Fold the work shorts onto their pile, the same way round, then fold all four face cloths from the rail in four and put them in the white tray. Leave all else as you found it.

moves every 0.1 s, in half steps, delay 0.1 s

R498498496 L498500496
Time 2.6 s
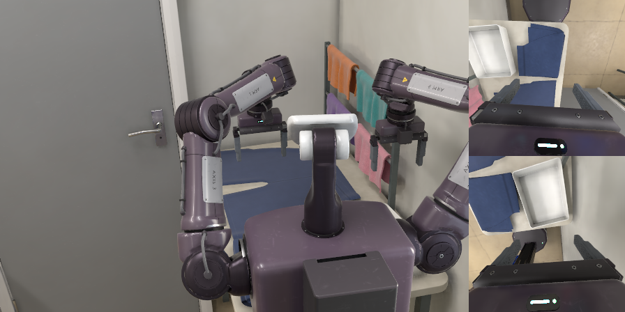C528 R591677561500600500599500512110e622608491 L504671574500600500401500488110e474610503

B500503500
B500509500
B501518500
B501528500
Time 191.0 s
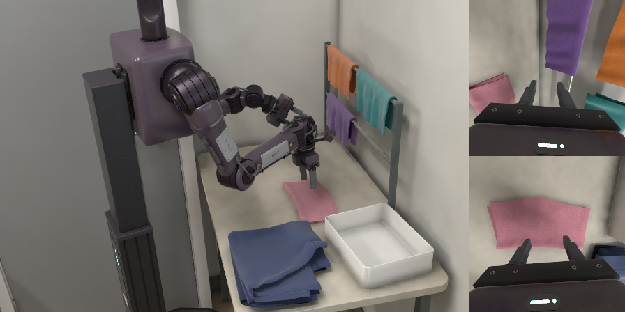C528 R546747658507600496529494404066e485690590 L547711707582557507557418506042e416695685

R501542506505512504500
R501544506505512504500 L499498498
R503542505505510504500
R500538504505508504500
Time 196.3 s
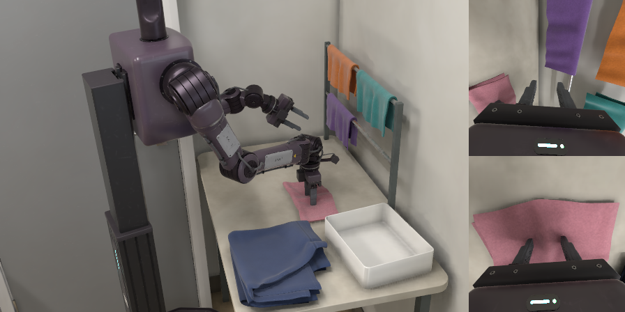C528 R548764661501600500517500401054e488688596 L547710707582557508557418506042e416695685

R497508495500500500490
R495508496500500500490
R495508496501500502490
R495508496501500502490
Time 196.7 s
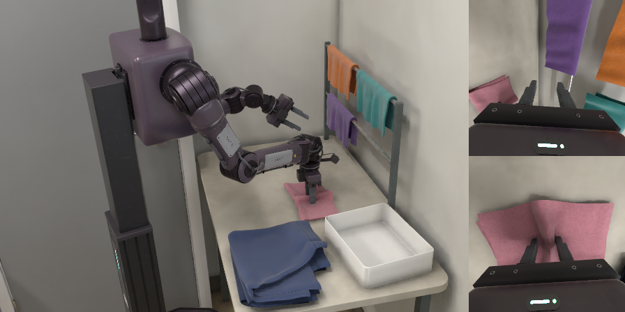C528 R548764661501600501517500401035e488688596 L547710707582557508557418506042e416695685

R496508493498500501490
R495508494498500501490
R495508494498500501490
R495508496500500500491
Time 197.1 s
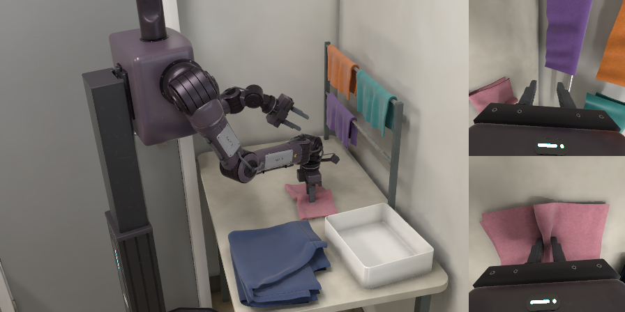C528 R548764661501600500517500401016e488688596 L547710707582557508557418506042e416695685

R495508496500500500492
R495508496500500500494
R497508495498500501495
hold
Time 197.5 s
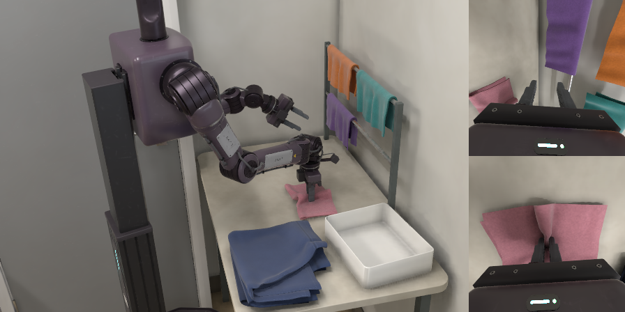C528 R548764661501600500517500401009e488688596 L547710707582557508557418506042e416695685

hold
hold
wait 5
R495498496
R495488494
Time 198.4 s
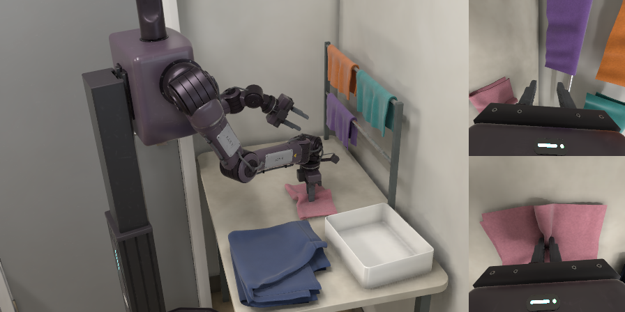C528 R548764661501600500517500401009e488688596 L547711707582557508557418506042e416695685

R497480495
R498472496
R497466499
R496464497
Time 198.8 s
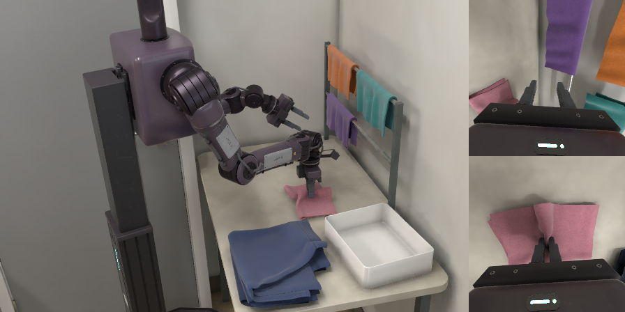C528 R547758661501600500517500401008e486689595 L548710707582557507557418506042e416695685

R499464498
R499462498
R497458499
R498456496
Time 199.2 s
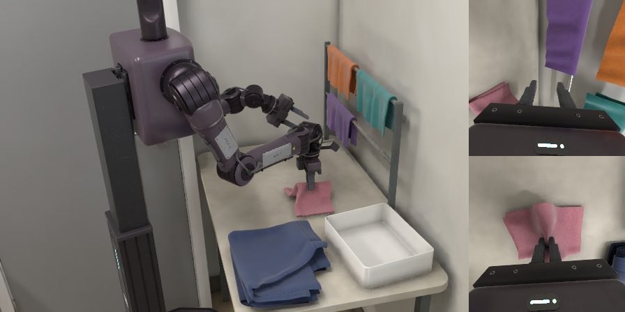C528 R547750661501600500517500401008e485689594 L548711707582557507557418506042e416695685

R502454495
R505450493
R511448490500498500500
R513450486
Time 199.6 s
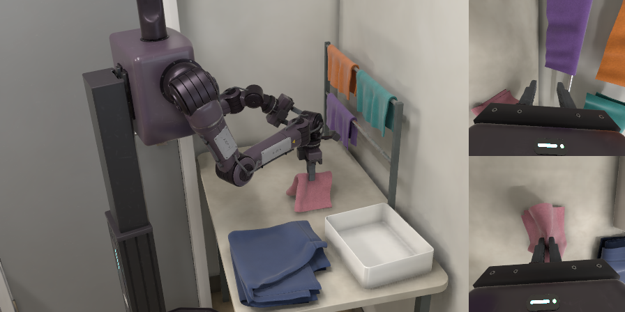C528 R549739659501600500517500402008e485689595 L548710707582557508557418506042e416695685

R516456483
R518464482
R517474480500498500500
R518482479
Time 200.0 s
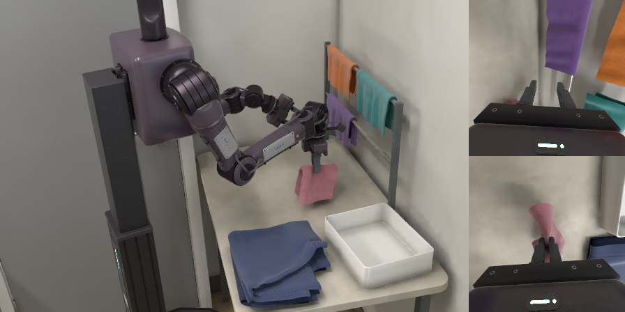C528 R553731656501600500518500402008e486689595 L548710707582557508557418506042e416695685

R521488475500498500500
R524490472
R524490469500498500500
R524490469500496500500
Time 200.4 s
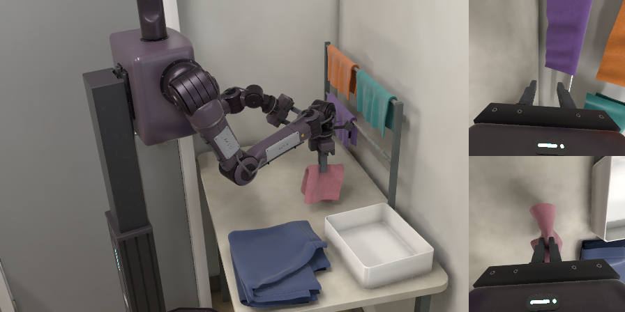C528 R558729650501600500520500402008e488688594 L548710707582557508557418506042e416695685

R524492469
R525494471
R524496472500498500500
R522498473
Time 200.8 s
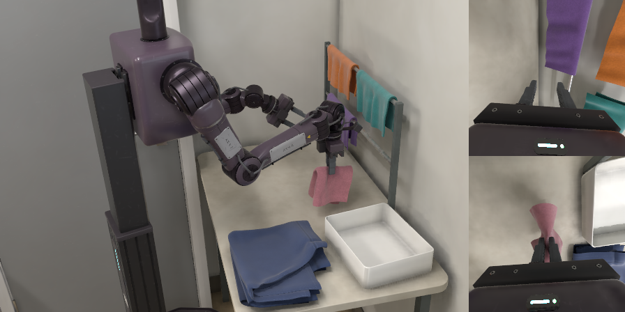C528 R564728644501600500521500402008e490688593 L548710707582557508557418506042e416695685

R518498475
R516496478
R510498488500498500500
R502498495
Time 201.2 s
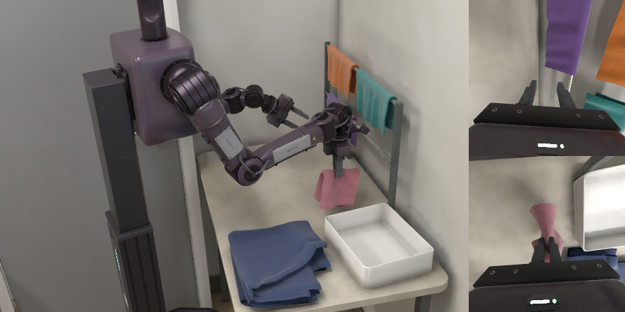C528 R568728640500600500522500402008e491687593 L548710707582557508557418506042e416695685

hold
hold
hold
hold
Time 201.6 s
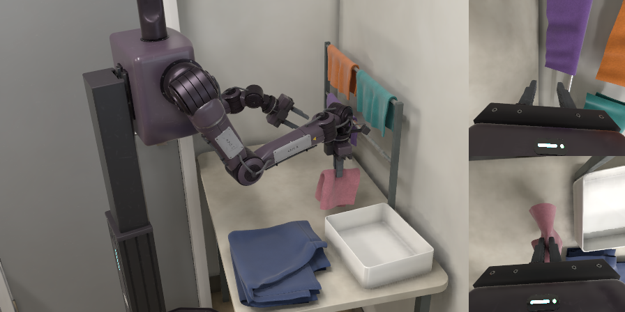C528 R568728640500600500522500402008e491687593 L548710707582557508557418506042e416695685

hold
hold
hold
hold
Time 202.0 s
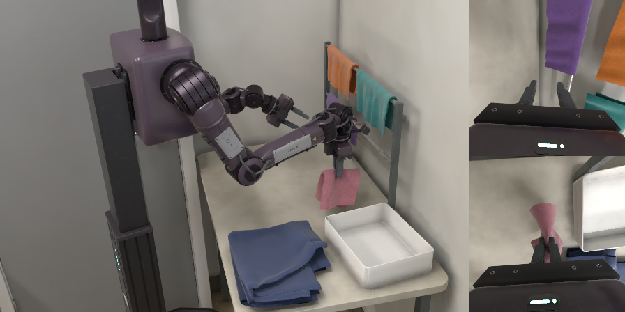C528 R568728639500600500522500402008e491687593 L548711707582557508557418506042e416695685

hold
hold
hold
hold
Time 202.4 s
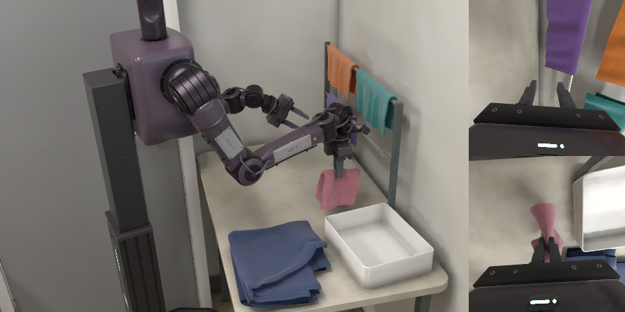C528 R568728639500600500522500402008e491687593 L548710707582557508557418506042e416695685

hold
hold
hold
hold
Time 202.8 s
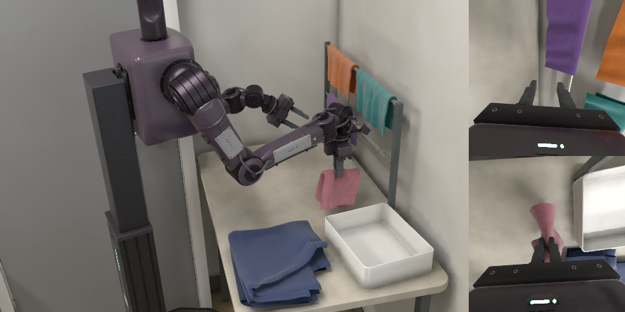C528 R568728640500600500522500402008e491687593 L548711707582557508557418506042e416695685

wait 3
Re506494511
hold
Re507492514
Re511490517
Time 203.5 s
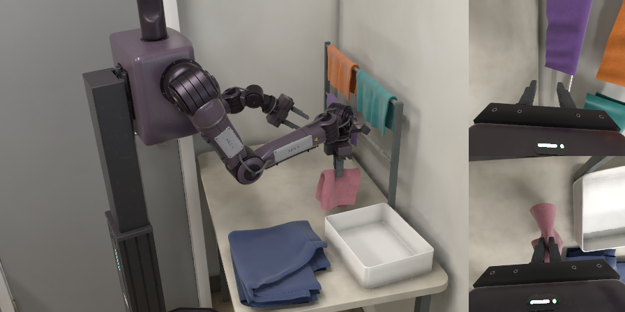C528 R568728639500600500522500402008e492687594 L548711707582557508557418506042e416695685

hold
Re514488513
R498498496
R503498492503498501500e513492507
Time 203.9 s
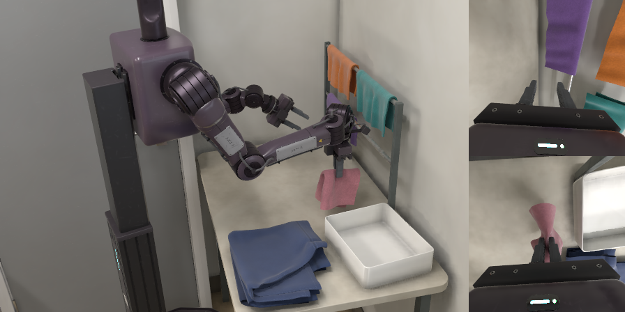C528 R568728639501600500522500402008e493685597 L548710707582557508557418506042e416695685

R507500483e511496503
R508500477503498501500e508498498
R509500475503496501500e508498494
R508500473e508498494
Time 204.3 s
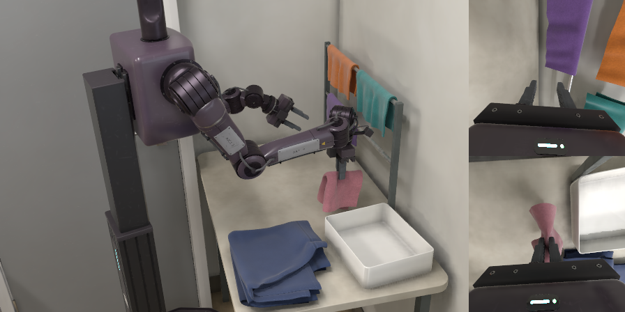C528 R570728635500600502523502403008e494685597 L548710707582557508557418506042e416695685

R509502470504498500500e508498494
R509502470504496500500
R511502469503496501500
R512504467503496501500
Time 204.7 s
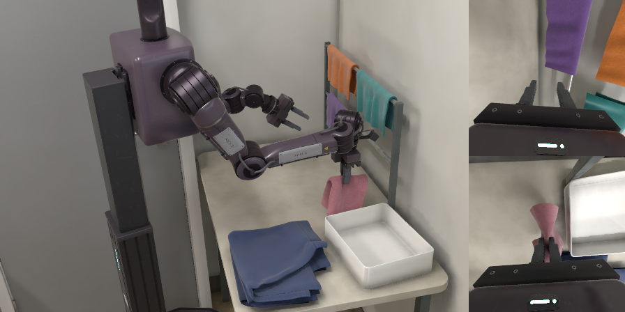C528 R573729629499600504525504403008e494685596 L548710707582557508557418506042e416695685

R512506467504496500500
R511506465504496500500
R510506463505496502500
R512508462505496502500
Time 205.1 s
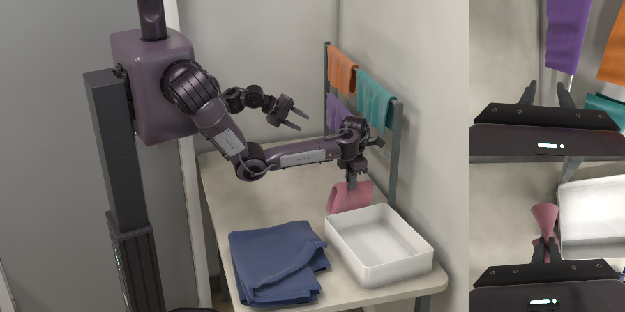C528 R576731621498600507528508404008e495685594 L548710707582557508557418506042e416695685

R512510462505498502500
R509510461508498503500
R509512461510498502500
R511514460510500502500
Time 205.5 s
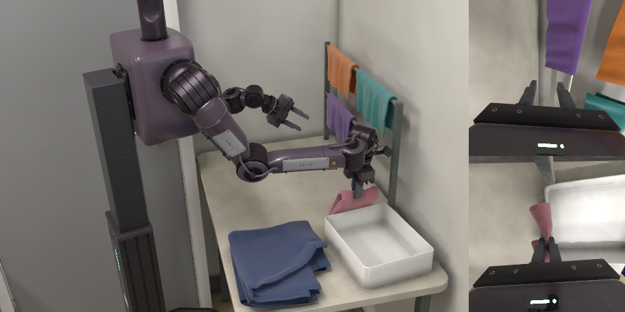C528 R578734613497599513529513405008e497685592 L548711707582557508557418506042e416695685

R511516460510500502500
R509518461510500502500
R506522461508500503500
R507522462508500503500
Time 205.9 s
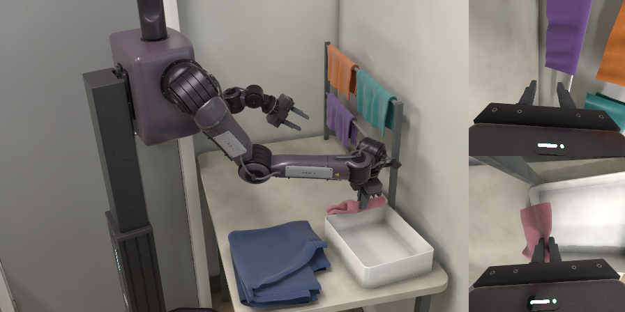C528 R581738604495598520528521406008e500684588 L548710707582557508557418506042e416695685

R508522464510500502500
R507522467510500502500
R507522467508500503500
R507522469511500503500
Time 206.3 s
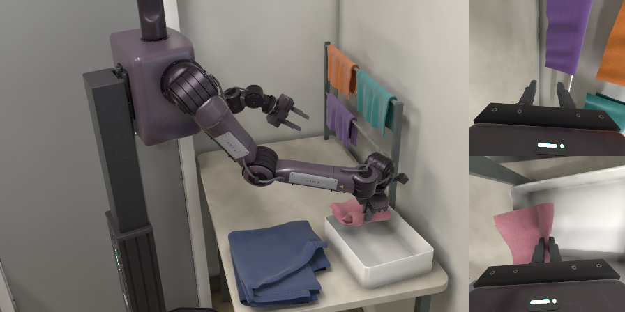C528 R583744596493596526527527408008e503683583 L548710707582557508557418506042e416695685

R506524472513500502500
R504524473510500502500
R503524476510500502500
R504524478511500503500
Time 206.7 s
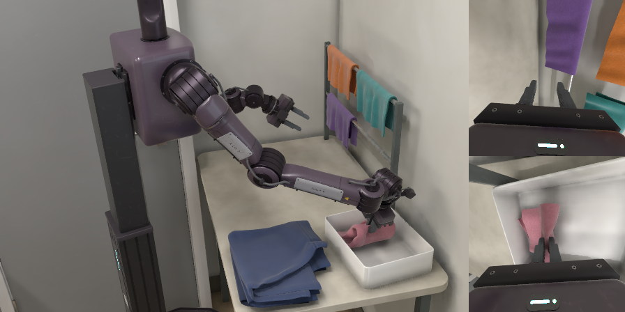C528 R585750590491594534527535410008e508681576 L548710707582557508557418506042e416695685

R505522479510500502500
R505518479508500503500
R503516480508500503500
R503512480507500501500
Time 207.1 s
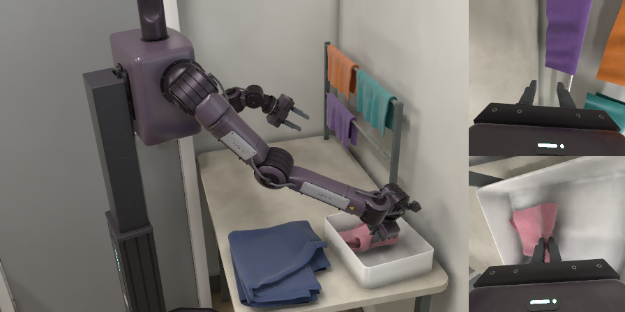C528 R587755586488591540526542413008e513677570 L548710707582557508557418506042e416695685

R501510481505500502500
R502508483504500500500
R500506487504500500500
R498502492
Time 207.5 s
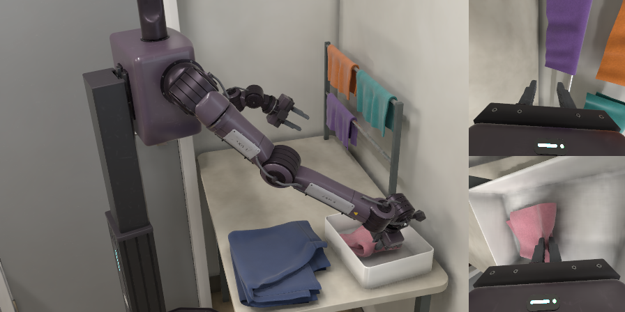C528 R588758582488589543526545415008e516673565 L548710707582557508557418506042e416695685

hold
hold
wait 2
R495496503
R493494504
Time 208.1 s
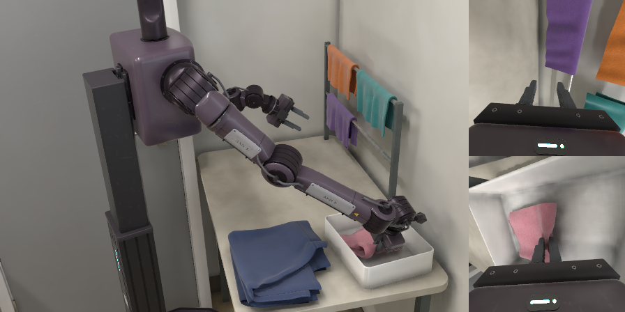C528 R588758581488589544526545415008e516673565 L548710707582557508557418506042e416695685

R493494504
hold
hold
R495496503500500500526
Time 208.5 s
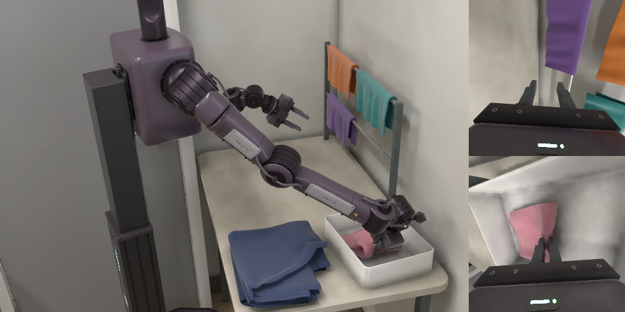C528 R588758582488589544526545415008e516673565 L548710707582557508557418506042e416695685

hold
hold
hold
hold
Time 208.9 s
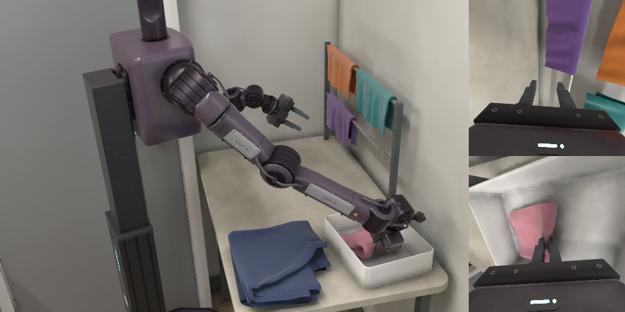C528 R588758582488589543526545414022e515674565 L548710707582557508557418506042e416695685

hold
hold
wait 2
Re502498504
R498498501e495508516
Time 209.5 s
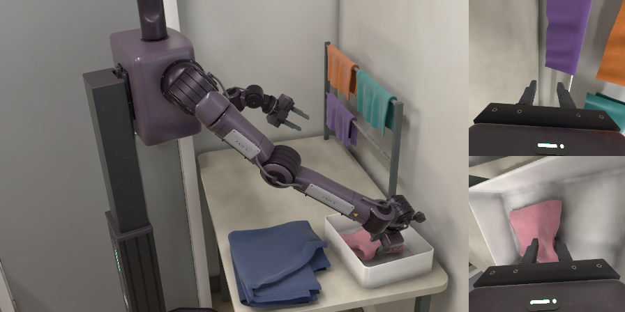C528 R588758582488589544526545415034e515674566 L548710707582557508557418506042e416695685

R496498502e488516529
Re487514532
Re490510528
Re494506523
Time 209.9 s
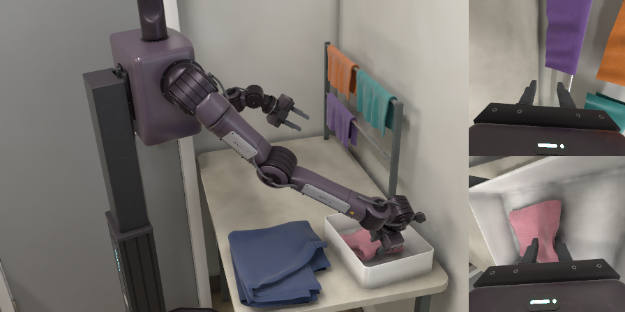C528 R588758582488589544525546415034e512677572 L548710707582557508557418506042e416695685

Re498504522
Re499500519
Re502498517
hold
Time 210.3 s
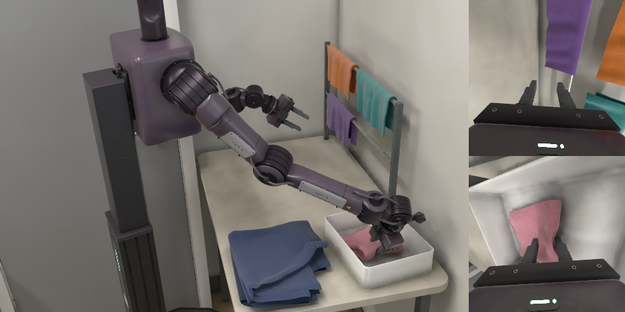C528 R588758582488589544525546415034e511678577 L548710707582557508557418506042e416695685

R496496497497500499500e505496509
R497492490495500498500e500500509
R500488487490500498500
R500486482487500498500
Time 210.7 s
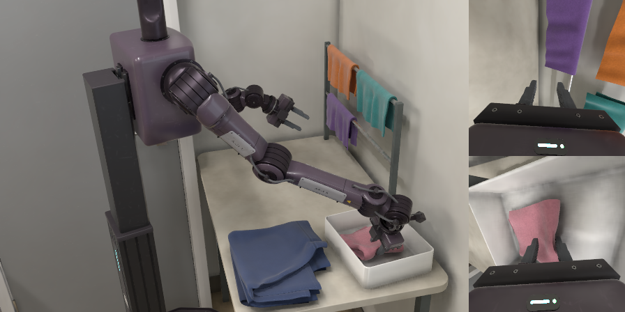C528 R588757580488590542526543414034e510679579 L548711707582557508557418506042e416695685

R500482479486500496500
R500482475486500496500
R502478470486500496500
R504476469484500495500
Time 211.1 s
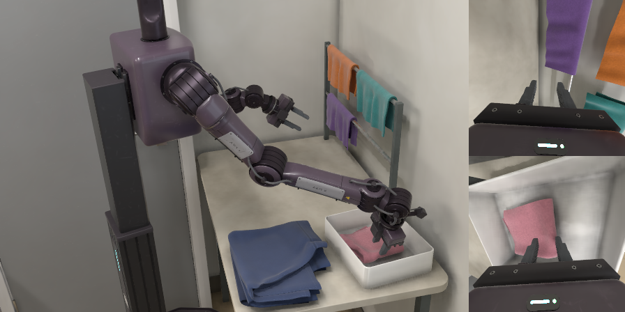C528 R589753575491594532527533410034e507681578 L548710707582557508557418506042e416695685

R501472477484500495500
R496466488486500496500
R495458498489500497500
R492454502489500497500
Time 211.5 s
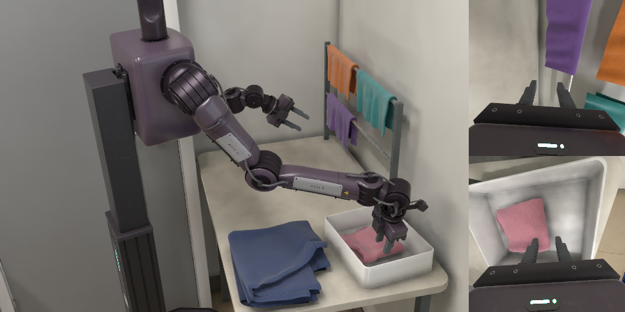C528 R589747571494598521528522407034e503684577 L548710707582557508557418506042e416695685

R490452503489500497500
R490456503491498496500
R492458506494498492500
R492462511493496488500
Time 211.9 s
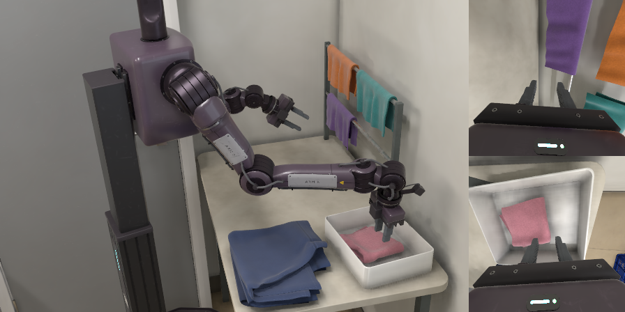C528 R588737571498599514529514405034e498687577 L548710707582557508557418506042e416695685

R490464516495496487500
R491466521497496486500
R491468525498496488500
R492472527498496488500
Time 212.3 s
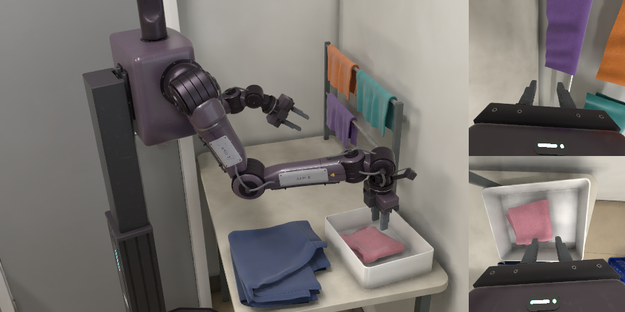C528 R586730575508599511533507406034e492690578 L548710707582557508557418506042e416695685

R492476527498496488500
R491478525497496490500
R492480524498498492500
R493484522498498492500
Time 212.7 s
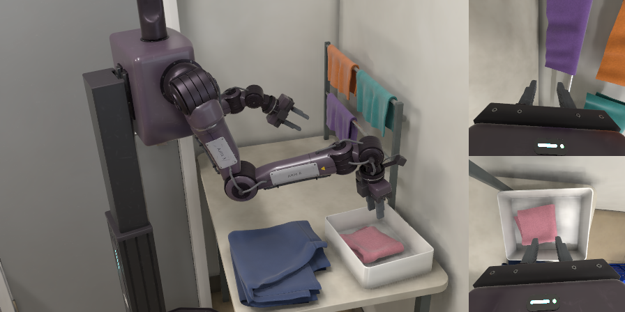C528 R585724581516598509536503407034e487691578 L548710707582557508557418506042e416695685

R495488516499498494500
R496494509
hold
hold
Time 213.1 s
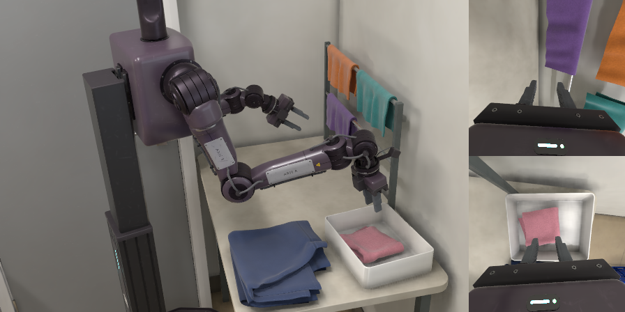C528 R584723584519598509537501407034e486692578 L548710707582557508557418506042e416695685

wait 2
R499498498
hold
R499498498
hold
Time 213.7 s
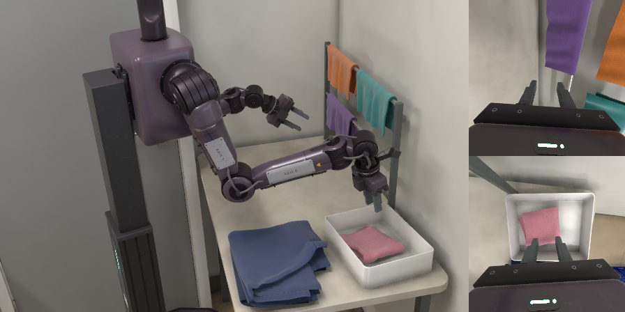C528 R585723584519598509537501407034e486692579 L548710707582557508557418506042e416695685

hold
R495492503497496495509 L498490496501500497504
R490484507494492492500 L501482493
R487480509494490492500 L501478493501498497500
R487478509493490490500 L503474492500498496500
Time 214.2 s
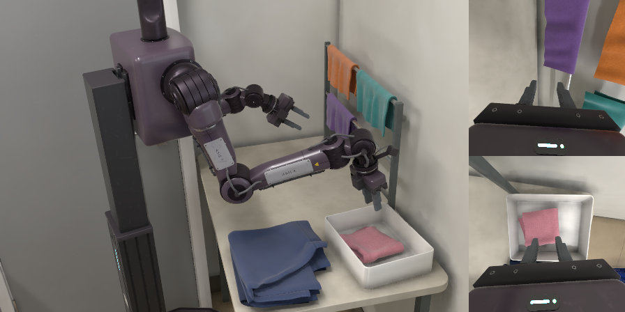C528 R584721585523597507540497409037e483693577 L548708706582556508556417506046e416695685

R488478511492488489500 L503474489500500496497
R487476514490488489500 L503472489500500496500e511500494
R488472515490488489500 L506470490500498496500e512500493
R488470515492486489500 L508468489502498495500e512500498
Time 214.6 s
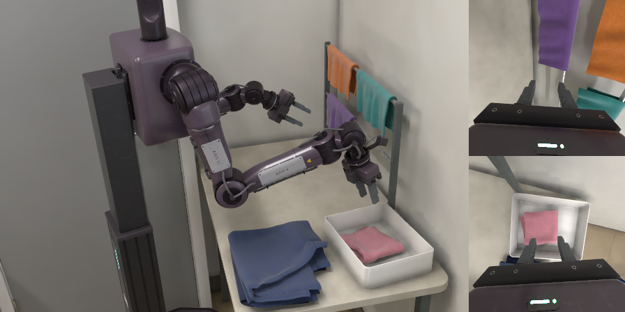C528 R581716587530595502548487413043e480694572 L549702704584553509553416506043e417695684

R490468516491484487500 L508468489502498495500
R490466519488484486500 L508466489502498495500
R489464522487484484500 L510466488502498495500
R489464522488482486500 L511466487500498496500
